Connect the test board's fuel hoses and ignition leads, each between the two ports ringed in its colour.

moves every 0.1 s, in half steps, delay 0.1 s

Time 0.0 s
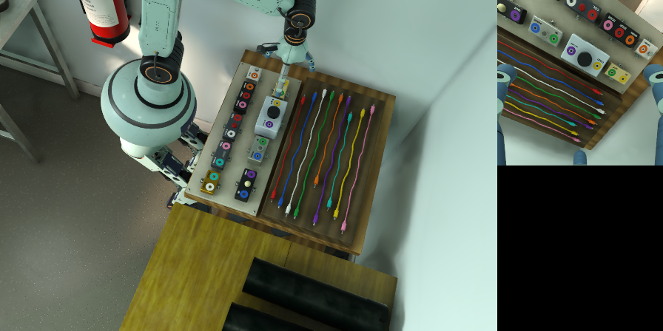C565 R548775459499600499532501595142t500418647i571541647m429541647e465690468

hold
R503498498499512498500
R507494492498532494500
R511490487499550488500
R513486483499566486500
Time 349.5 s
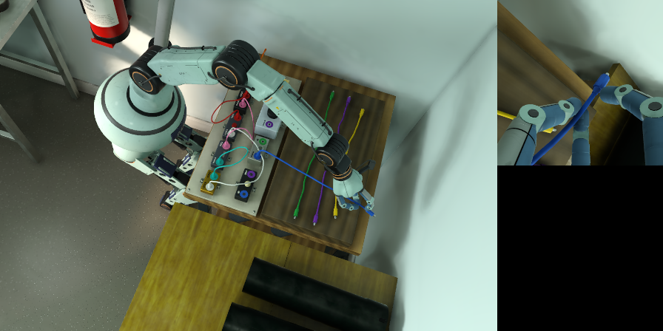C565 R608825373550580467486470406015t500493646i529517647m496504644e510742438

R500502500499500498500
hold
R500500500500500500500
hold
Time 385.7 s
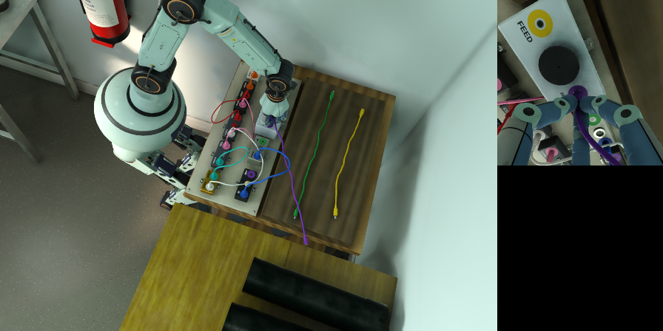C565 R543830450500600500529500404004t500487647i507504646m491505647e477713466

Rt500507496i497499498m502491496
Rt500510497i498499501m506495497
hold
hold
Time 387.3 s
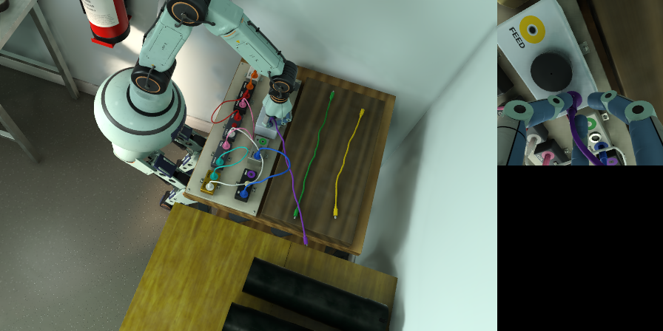C565 R546832450500600500529500404021t500482647i516509646m484509646e480714466

R513500498
hold
hold
Rt500507500i505503500m504497501
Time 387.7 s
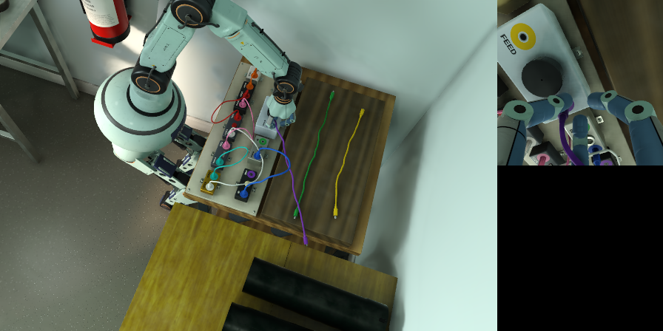C565 R548832449500600500529500404021t500482647i516509646m484509646e482715465

R502500499t500506500i504503499m505497499
Rt500507499i504503499m506497498
Rt500509498i505503500m507496498
Ri506504501m506496498
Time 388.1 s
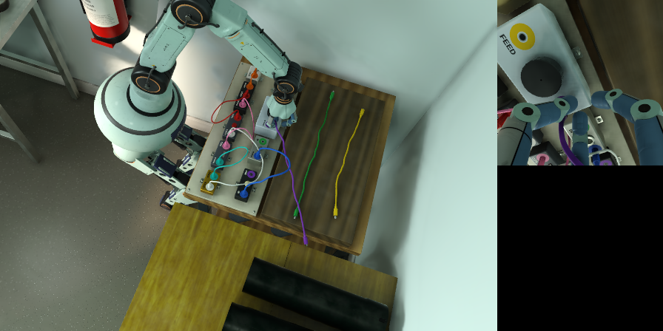C565 R549832449500600500529500404015t500489646i520512646m490506645e482715465

Ri507504501m506496498
Ri507504500m506497497
Ri505502500m505497498
hold
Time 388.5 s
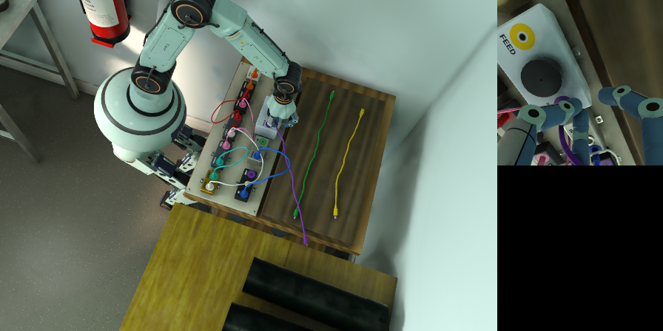C565 R549832449500600500529500404015t500494646i528516646m494505645e482715465

hold
R507478490500508500500
R516456478500516500500
R520446466499532498500
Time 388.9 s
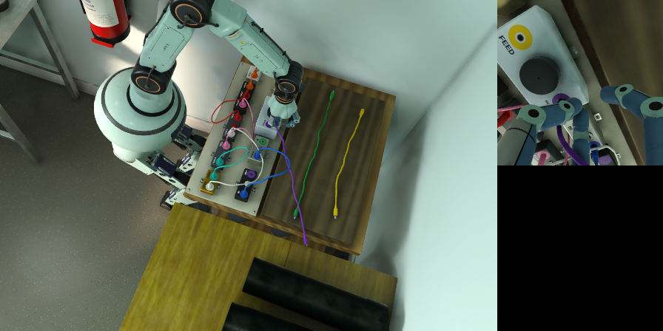C565 R550828448500600500525500403016t500494646i529516646m494505645e482715465

R519446459496548498500
R520448453495554496500
R522454449496554495500
R533460436495552496500
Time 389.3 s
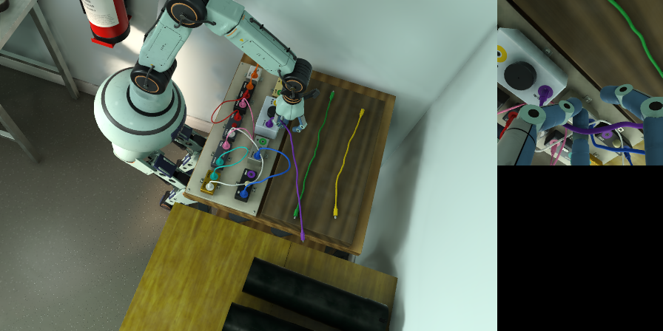C565 R554817438502600497490497400016t500494646i529516646m494504645e480714465

R543468424493544498500
R553482417493530498500
R559496415493518500500
R562506415492508503500
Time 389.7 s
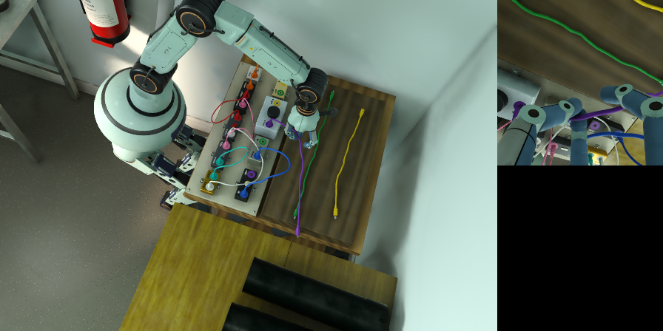C565 R564812422502600492462494408016t500494646i529516646m493504646e486717460

R563512417492502503500
R563512417491500502500
R563512420491500502500
R563514417491500502500
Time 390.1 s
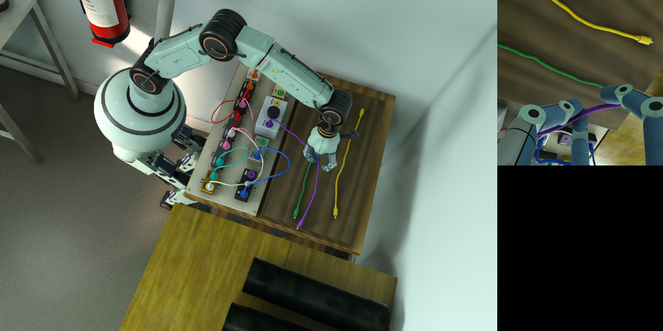C565 R578814404499599487460488409016t500494646i529516646m494504645e501729451

R561514418492500503500
R558512423492498503500
R552510432493498500500
R545510443489500495500
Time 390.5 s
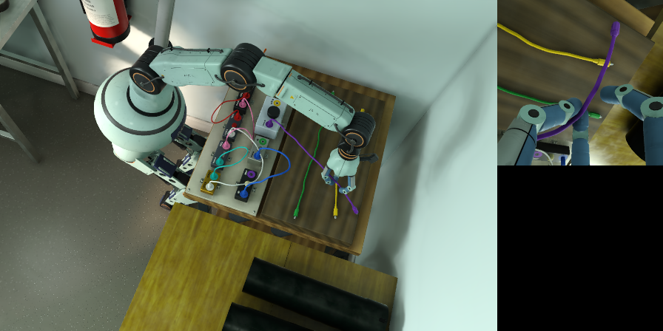C565 R591817386497598483461483410015t500494646i529516646m495504645e515747440

R538512450486500491500
R534512455481498481500
R529512459477498475500
R521510465475496469500
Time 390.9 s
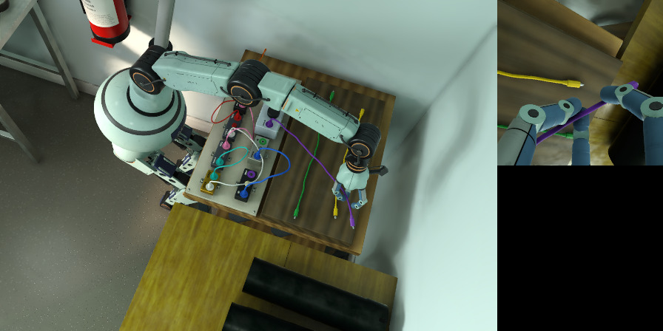C565 R599820375506596472459476412016t500493646i530516646m495504645e520758436

R515508474474496465500
R511506482476496468500
R508506487480496473500
R506506491485498479500
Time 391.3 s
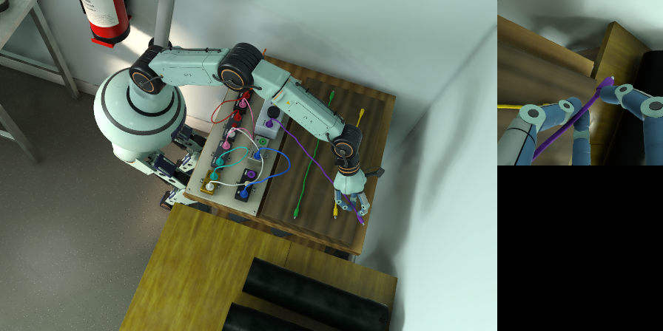C565 R603821370528585456456471415015t500493646i530516646m496504645e514746439

R504504495489498485500
hold
R502500499498500497500
hold
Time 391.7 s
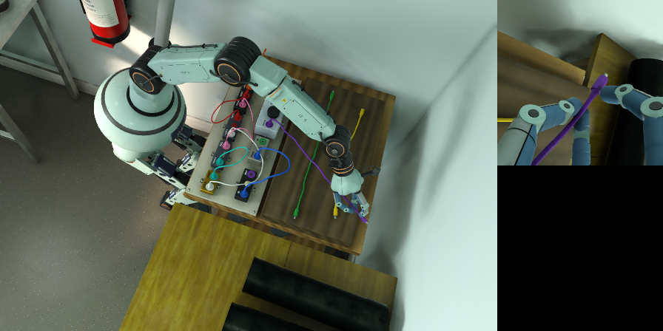C565 R604822368536579451454470416015t500494646i530516646m496504644e511742441

R500500500
hold
hold
R504500495
R506500491
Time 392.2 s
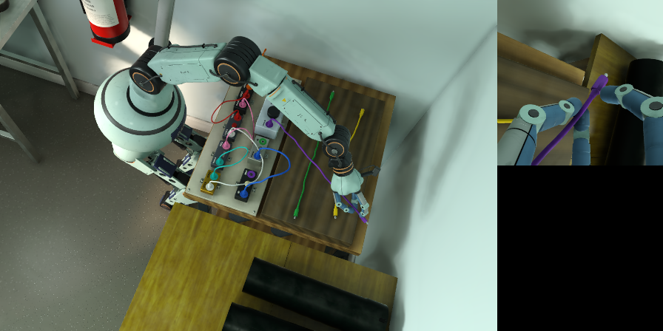C565 R604822368537579451454470417015t500494646i530516646m496504644e511742441

hold
hold
R502500499
hold
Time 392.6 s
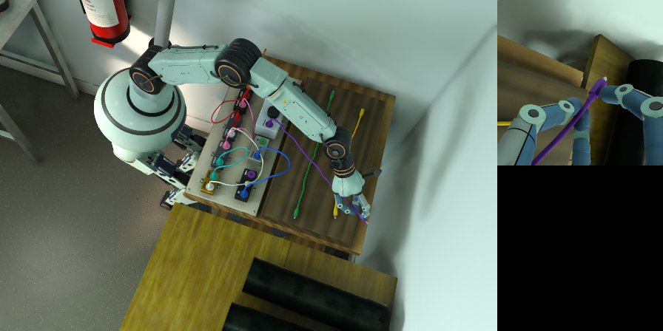C565 R605822367537579451454470417015t500493646i530516646m496504644e511743440

hold
hold
hold
R498500504t500497501i496498500m496501502
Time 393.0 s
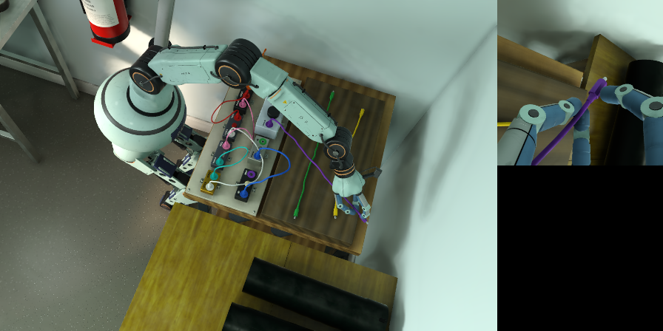C565 R605822367537579451454470417015t500493646i530516646m496504644e512743440

R496500505
R496500505i496498500
R495500506i496498500m498500501
R495500506i496498500
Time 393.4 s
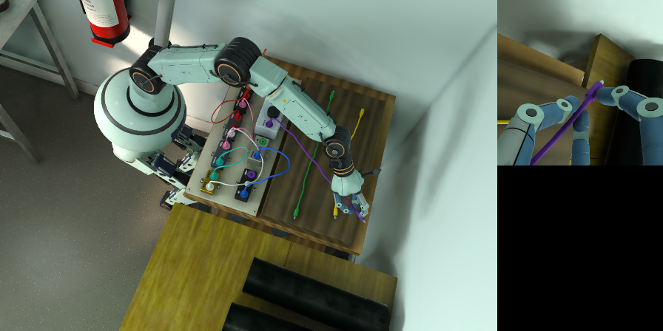C565 R604822368537579451454470417016t500490647i526514646m493505646e511743441

R495498506i496498500
R496498505i496498500
R496500505i496498500
R495502506i496498500
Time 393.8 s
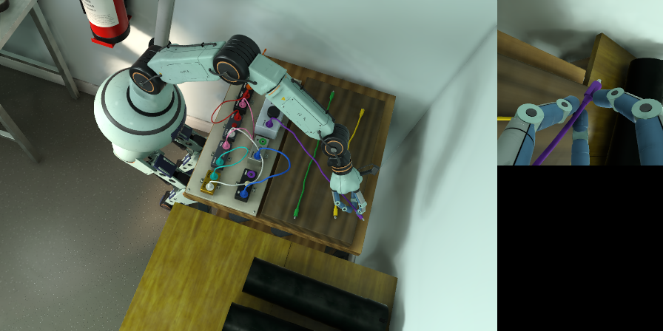C565 R603822369537579451454470417013t500490647i521512646m492505647e510741442

R495500506i496498500
R496500505i496498500
R496500505i496498500
R496500505i496498500
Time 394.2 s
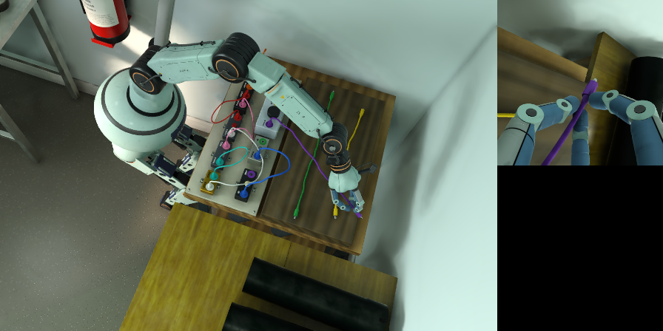C565 R602822371537579451454470417010t500490647i517510647m492505647e510740442

R496500505i496498500
R498500504i496497500
Ri495497500
R498500501i495497500
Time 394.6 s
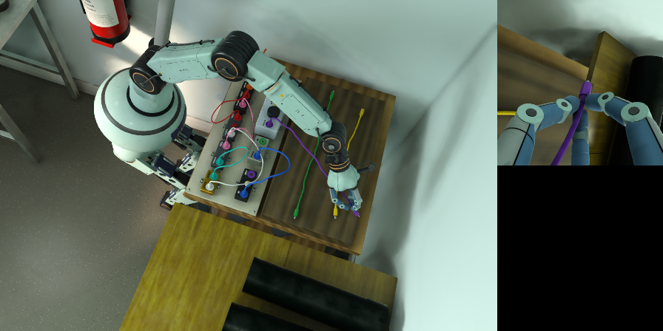C565 R602822372537579451454470417007t500490647i513507647m492505647e509739443

Ri495497499
hold
Rt500501499i496498498
Ri495497498
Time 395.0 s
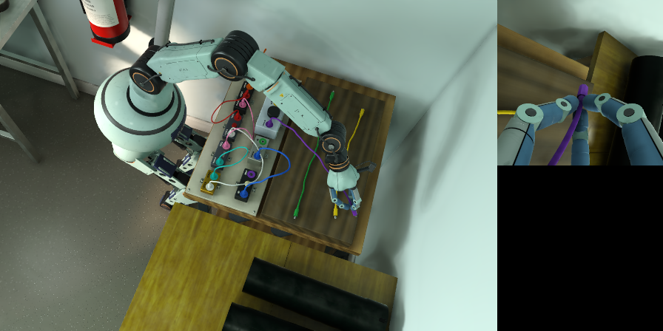C565 R601822372537579451454470417006t500489647i511506648m492505647e509739443

Ri496498499m501499500
Rt500502499i494497498
Rt500503499i493497498
Rt500504498i492497497
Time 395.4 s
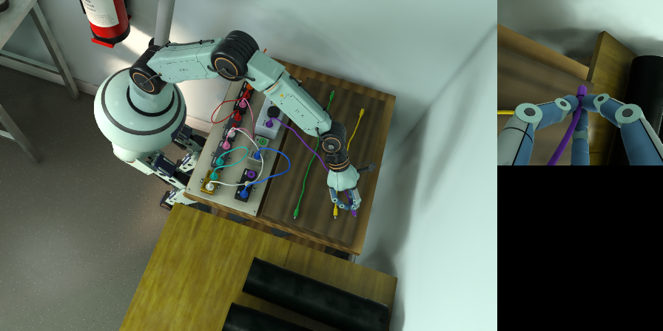C565 R601822372537579451454470417005t500489647i510505648m493504647e509739443

Rt500505498i491497496
Rt500506497i490496495
Rt500506497
hold
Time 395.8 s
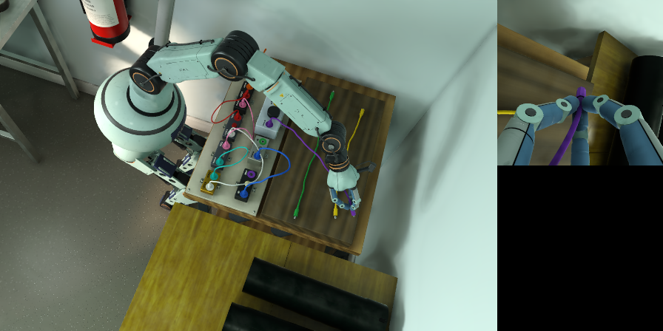C565 R601822372537579451454470417003t500490647i508506648m493504647e509739443

hold
hold
R478480511507504502500t500499500i498497498
R455460523516508505500i497495497
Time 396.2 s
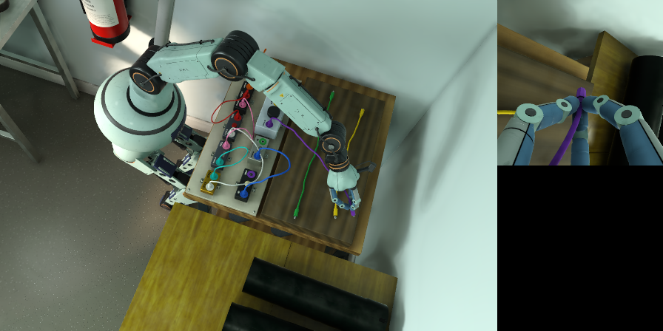C565 R601822372536580451454470417003t500490647i508506648m493504647e509739443

R430440534525512507500i496493496
R416432541529516509500t500502500i494492495
R410432546530516510500t500504499i492492494
R405436547529516513500t500506498i490492493
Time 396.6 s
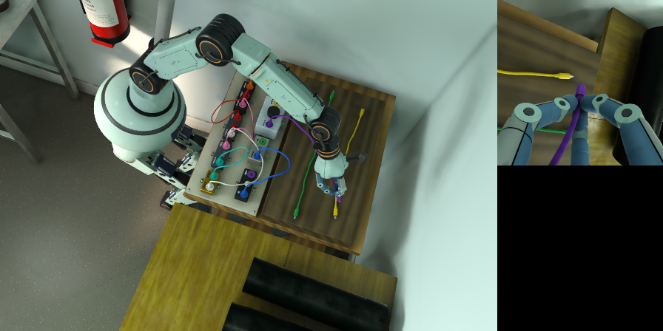C565 R585809380528589463447482417004t500488647i509504647m493504647e499729447

R402448549529518513500
R397458553529520513500
R393478554529520516500
R392500552530520518500
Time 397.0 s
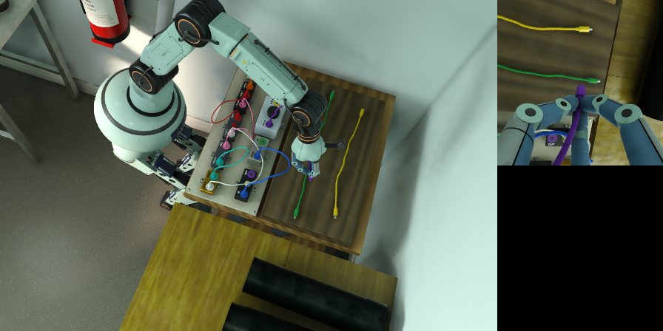C565 R563799391516597479437494423003t500489647i508504647m493504647e486719453

R397528548527520517500
R403552547525518517500
R409570542519514513500
R418578533511510509500
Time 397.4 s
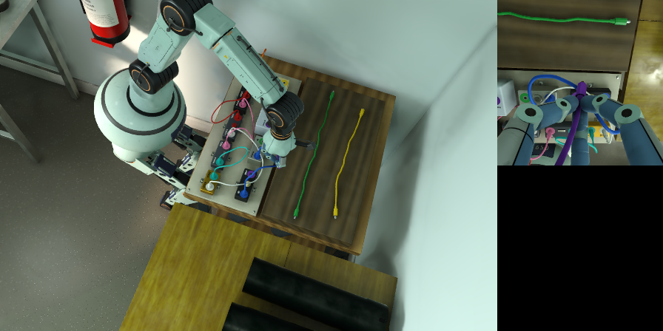C565 R541807402503600496427500431003t500489647i508504647m493504647e478714458

R433578524506504505500
R449574518
R468562511
R484552505
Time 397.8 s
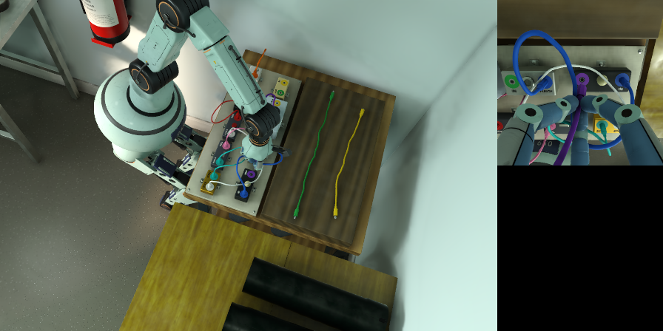C565 R527823407500600501426501433003t500489647i508504647m493504647e475713459

R496538501
R498528501
R500516500
R500508500
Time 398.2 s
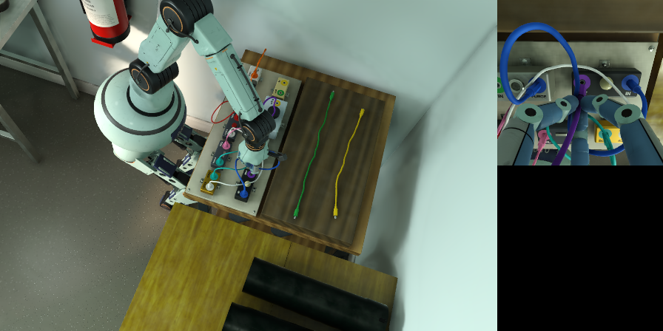C565 R526831407500600501426500433003t500489647i508504647m493504647e478714457

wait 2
R500500500
hold
R503498498
R520484493
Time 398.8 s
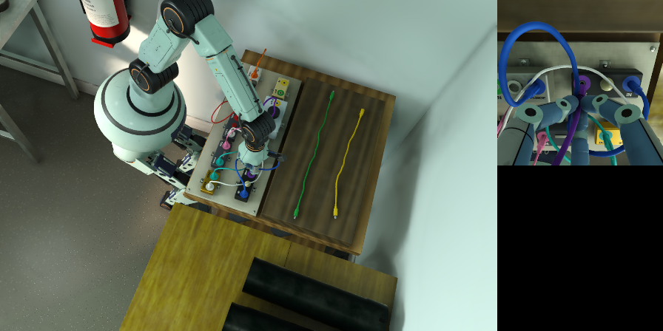C565 R526831407500600501426500433003t500489647i508504647m493504647e478715456

R540468483
R561456475
R575450467
R584454463
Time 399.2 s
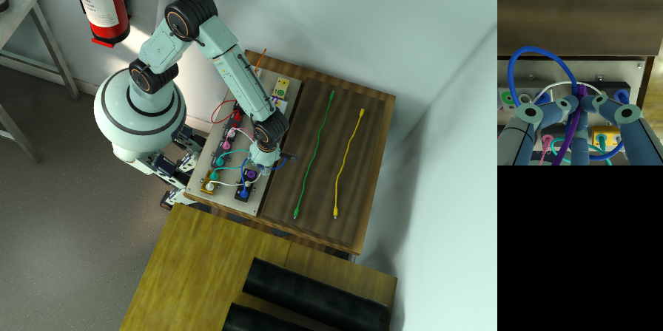C565 R536824403500600501426500433003t500489647i508504647m493504647e481716454

R589462462
R592478463
R593492461
R584510469
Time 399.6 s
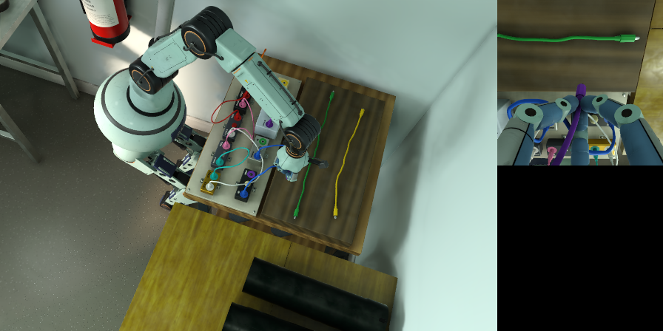C565 R556817395499600501426500433003t500489647i508504647m493504647e491723447

R569520476
R550520483
R532514489
R515508494
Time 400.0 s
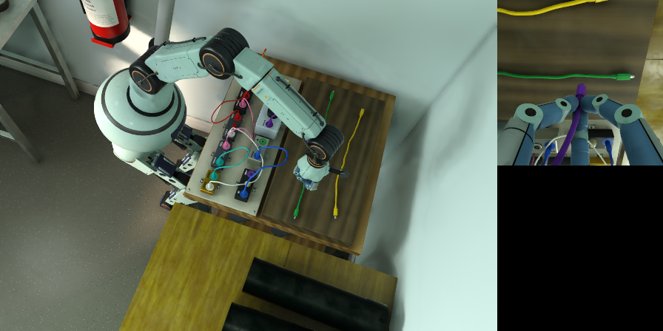C565 R569820390499600501425500433003t500489647i508504647m493504647e502734440

hold
hold
hold
hold
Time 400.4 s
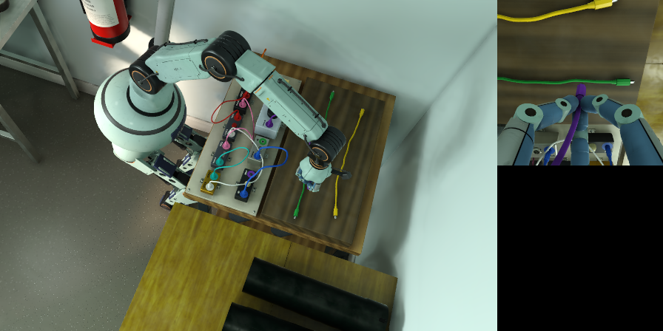C565 R570821390500600500425500433003t500489647i508504647m493504647e503735440

hold
R479504513
R455510523
R434514531
R423516537
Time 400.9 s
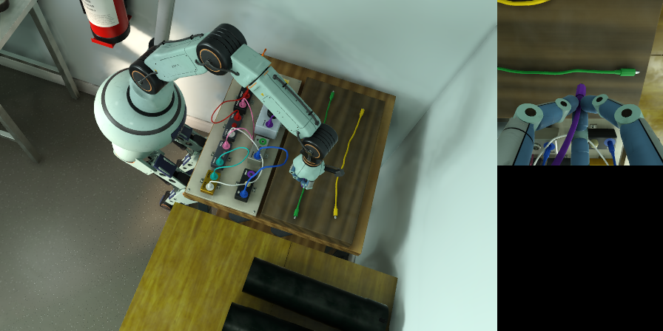C565 R564822393500600500426500433003t500489647i508504647m493504647e500732442

R414514538
R410510536
R412508532
R414506531
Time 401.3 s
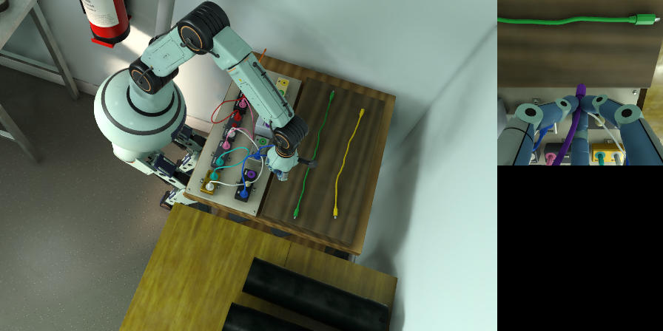C565 R545825401501600500426500433003t500489647i508504647m493504647e488721449

R422508525
R434510521
R452514515
R468518511
